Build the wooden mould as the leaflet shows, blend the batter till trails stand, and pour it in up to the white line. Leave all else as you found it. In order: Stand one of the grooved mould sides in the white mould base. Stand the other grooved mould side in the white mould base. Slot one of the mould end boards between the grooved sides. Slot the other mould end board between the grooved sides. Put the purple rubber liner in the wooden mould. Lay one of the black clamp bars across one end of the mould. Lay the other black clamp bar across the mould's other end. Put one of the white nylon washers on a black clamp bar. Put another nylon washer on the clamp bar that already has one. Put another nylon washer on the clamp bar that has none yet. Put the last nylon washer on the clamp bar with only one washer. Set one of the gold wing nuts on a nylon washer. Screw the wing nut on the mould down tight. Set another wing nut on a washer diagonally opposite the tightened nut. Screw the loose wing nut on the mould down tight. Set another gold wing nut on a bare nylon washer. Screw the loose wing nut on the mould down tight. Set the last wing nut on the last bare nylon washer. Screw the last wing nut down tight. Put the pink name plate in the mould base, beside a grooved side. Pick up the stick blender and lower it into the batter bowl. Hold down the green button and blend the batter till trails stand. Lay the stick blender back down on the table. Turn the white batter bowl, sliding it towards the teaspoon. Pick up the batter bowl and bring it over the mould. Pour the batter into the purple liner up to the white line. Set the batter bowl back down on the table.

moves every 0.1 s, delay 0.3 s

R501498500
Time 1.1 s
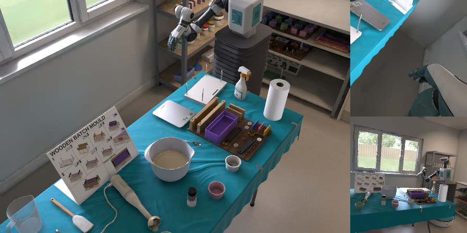C542 R507815778500600499432500427096t515488623i521606624m504606625r487607622l472604602e528827846

hold
Ri501500500r500489501l500498501
Ri502500500m501500500r500458494l502476507
Ri502500500m502500500r502437467l506446496
Rm502500500r503449447l507439468
Rr502476456l505461455
Rr501496479l501489465
Rl500501483
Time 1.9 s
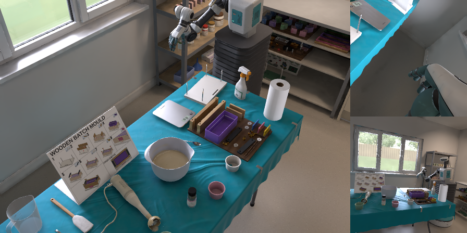C542 R507815778500600499432500427096t515488623i523605624m505606625r488563614l474577609e528827846

Rt500501500i501499500m500499500r500501495
R502498500t500512501i500485501m500488500r500501496l501500497
R501496500i500485501
Rt500514501i500487500m500488500
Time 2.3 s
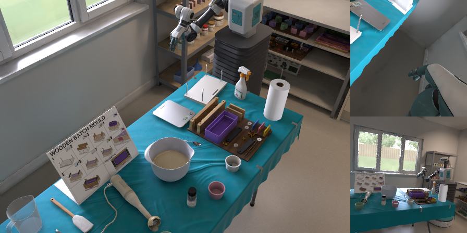C542 R507815778500600499432500427096t515488623i523606624m506606625r490539570l478539563e528827846

R501496500t500512500i500489500m500488500
Rt500513500i500488500m500488500
Rt500513500i500488500m500488500
Rt500512500i500488500m500488500
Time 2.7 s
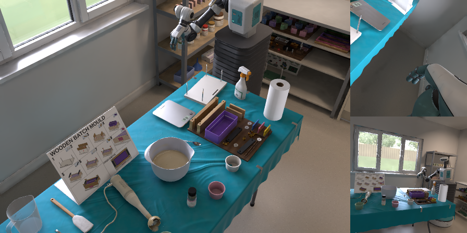C542 R506814778500600499432500427080t515499624i523591625m506596625r490540566l479539560e528827845

Rt500510500i500488500m500488500
Rt500509500i500493500m500488500
Rt500509500i500495500m500495500
Rt500503500i500497500m500495500
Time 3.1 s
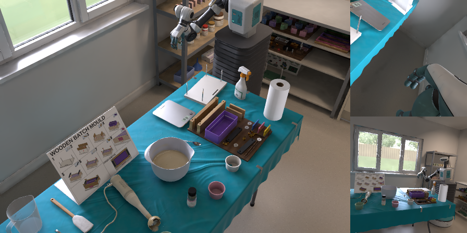C542 R506814778500600499432500427047t515516624i523576625m506579625r490540566l479539560e528827845

Rt500504500m500497500 B501501502
Rt500503499i500498499m500497499r500500499l500500499 B507508513
Rt501511498i500495499m500494498r500500497l500500498 B516518530
Rt500501500i501500500m500499500r500500499l500500499 B525529546
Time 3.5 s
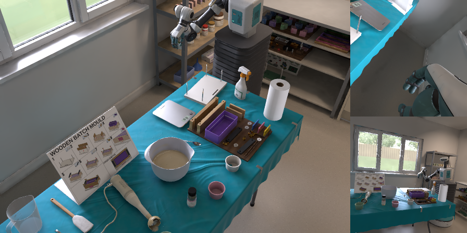C542 R506814778500600499432500427027t515526625i523567625m506569626r490540566l479539560e528827845

R502500493i500501501r500500501l500500501 B529534553
B527532550
B520523537
R500497507499500500500 B509510517
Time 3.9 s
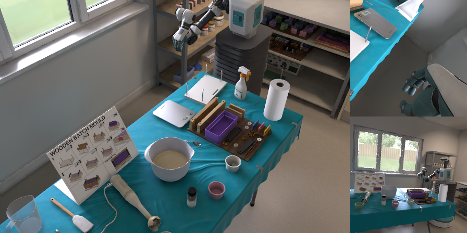C542 R512814762500600499437499422016t516532623i524563625m506563624r490540565l479539558e529827829

hold
B499499500
B501501503
B503503505
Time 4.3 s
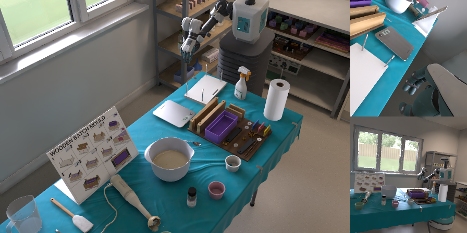C542 R523814734500600500446500416022t515528624i523566626m506565625r490540566l479539560e531826806

B504504506
B504505507
B504505508
B505505509
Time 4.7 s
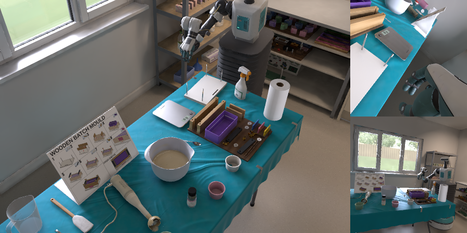C542 R523814735501600499447499415022t515528624i523565626m506565625r490540566l479539560e531827805

B506506510
R501499499 B506507510
B506507511
B507507512
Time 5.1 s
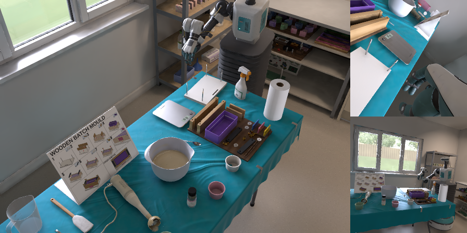C542 R526814730500600499449499414022t515528624i523565626m506565625r490540566l479539560e532827800

B507508513
B507508514
B507508514
B508508513
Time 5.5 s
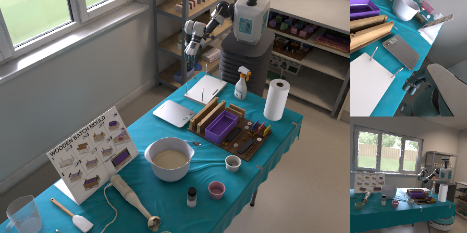C542 R530814723501600499451500413022t515528624i523565626m506565625r490540566l479539560e534827793

B508509513
B508509514
B507508514
B507507513
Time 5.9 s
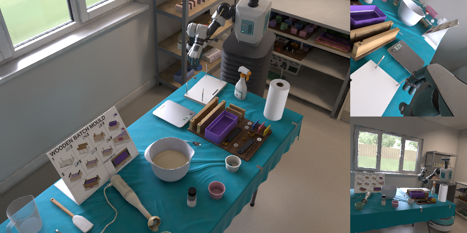C542 R535814714501600499455500411022t515528624i523565626m506565625r490540566l479539560e536827785

B506507512
B506507511
B506507511
B506506510
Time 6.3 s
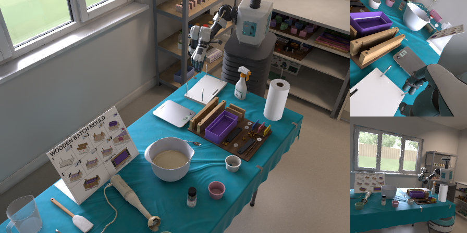C542 R540814706501600499458500409022t515528624i523565626m506565625r490540566l479539560e538827777

B505506509
B505505508
B504504507
B503503506
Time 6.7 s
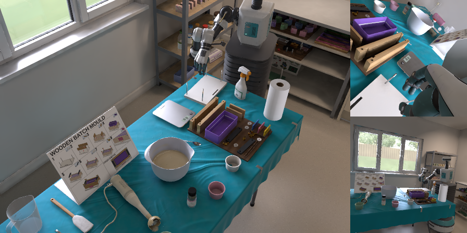C542 R545814700501600499461500408022t515528624i523565626m506565625r490540566l479539560e541827771

B502503505
B502502503
B501501502
hold
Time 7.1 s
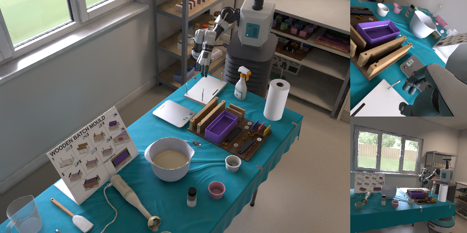C542 R548814696501600499463500407022t515528624i523565626m506565625r490540566l479539560e542827766

hold
B501501501
hold
B501502502
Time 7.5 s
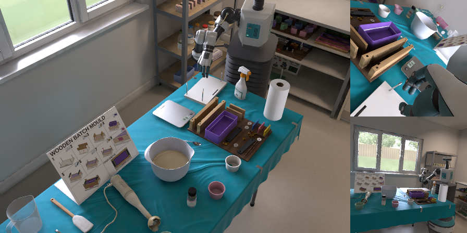C542 R549814694501600499464500407022t515528624i523565626m506565625r490540566l479539560e543827765

B502502503
B502502504
B502502504
B502503504
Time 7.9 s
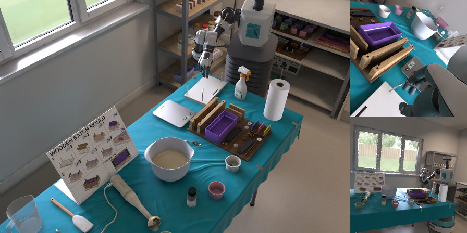C542 R549814694501600499464500407022t515528624i523565626m506565625r490540566l479539560e543827764

B503503505
B503503505
B503503506
B504504506
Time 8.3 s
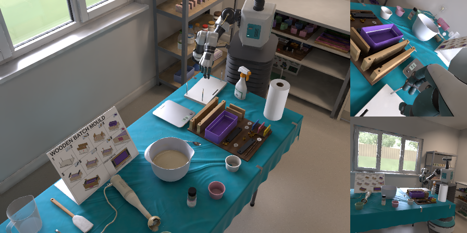C542 R551814692501600499465500406022t515528624i523565626m506565625r490540566l479539560e544827762

B504504506
B504504506
B503504507
B503504507
